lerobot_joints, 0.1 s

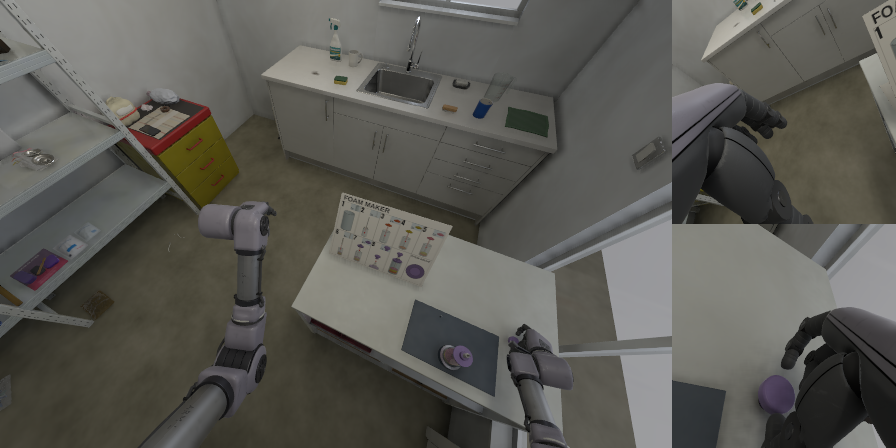R joints -2 32 53 12 -24 40, 370 -635 21, 1 -1 -100, 77 -64 2, 26, tips 15 17 109, 23 75 110, 5 43 74, -11 40 66, -27 38 59. L joints 23 -1 107 -1 -93 0, 564 264 342, 0 0 -100, -100 0 0, 96, tips 15 12 123, 26 -105 124, 5 -106 125, -16 -106 122, -40 -102 103. Torso joints 693. Base. Camera 229 8 942, 53 6 -85, 11 -99 0
{"right_j1.pos": -1.8, "right_j2.pos": 32.5, "right_j3.pos": 53.2, "right_j4.pos": 11.7, "right_j5.pos": -23.7, "right_j6.pos": 39.6, "right_grip.pos": 28, "right_thumb_x.pos": 15.2, "right_thumb_y.pos": 17.5, "right_thumb_z.pos": 108.5, "right_index_x.pos": 23.4, "right_index_y.pos": 74.6, "right_index_z.pos": 109.6, "right_middle_x.pos": 5.0, "right_middle_y.pos": 43.3, "right_middle_z.pos": 73.8, "right_ring_x.pos": -11.3, "right_ring_y.pos": 40.2, "right_ring_z.pos": 66.2, "right_little_x.pos": -27.1, "right_little_y.pos": 37.7, "right_little_z.pos": 59.3, "left_j1.pos": 23.4, "left_j2.pos": -1.3, "left_j3.pos": 106.8, "left_j4.pos": -1.3, "left_j5.pos": -93.2, "left_j6.pos": -0.4, "left_grip.pos": 100, "left_thumb_x.pos": 15.0, "left_thumb_y.pos": 12.0, "left_thumb_z.pos": 123.1, "left_index_x.pos": 25.9, "left_index_y.pos": -105.4, "left_index_z.pos": 124.4, "left_middle_x.pos": 5.0, "left_middle_y.pos": -106.2, "left_middle_z.pos": 125.3, "left_ring_x.pos": -16.1, "left_ring_y.pos": -106.3, "left_ring_z.pos": 121.7, "left_little_x.pos": -39.7, "left_little_y.pos": -102.0, "left_little_z.pos": 103.2, "t1.pos": 692.5, "forward.pos": 0.0, "left.pos": 0.0, "turn_left.pos": 0.0}

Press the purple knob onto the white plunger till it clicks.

{"right_j1.pos": -0.5, "right_j2.pos": 31.7, "right_j3.pos": 50.5, "right_j4.pos": 11.6, "right_j5.pos": -22.2, "right_j6.pos": 38.6, "right_grip.pos": 21, "right_thumb_x.pos": 15.2, "right_thumb_y.pos": 22.5, "right_thumb_z.pos": 108.5, "right_index_x.pos": 22.4, "right_index_y.pos": 69.6, "right_index_z.pos": 109.6, "right_middle_x.pos": 5.0, "right_middle_y.pos": 43.9, "right_middle_z.pos": 73.6, "right_ring_x.pos": -11.5, "right_ring_y.pos": 40.2, "right_ring_z.pos": 65.6, "right_little_x.pos": -27.1, "right_little_y.pos": 37.7, "right_little_z.pos": 59.4, "left_j1.pos": 23.4, "left_j2.pos": -1.3, "left_j3.pos": 106.8, "left_j4.pos": -1.3, "left_j5.pos": -93.2, "left_j6.pos": -0.4, "left_grip.pos": 100, "left_thumb_x.pos": 15.0, "left_thumb_y.pos": 12.0, "left_thumb_z.pos": 123.1, "left_index_x.pos": 25.9, "left_index_y.pos": -105.4, "left_index_z.pos": 124.4, "left_middle_x.pos": 5.0, "left_middle_y.pos": -106.2, "left_middle_z.pos": 125.3, "left_ring_x.pos": -16.1, "left_ring_y.pos": -106.3, "left_ring_z.pos": 121.7, "left_little_x.pos": -39.7, "left_little_y.pos": -102.0, "left_little_z.pos": 103.2, "t1.pos": 692.6, "forward.pos": 0.1, "left.pos": -0.1, "turn_left.pos": 0.0}
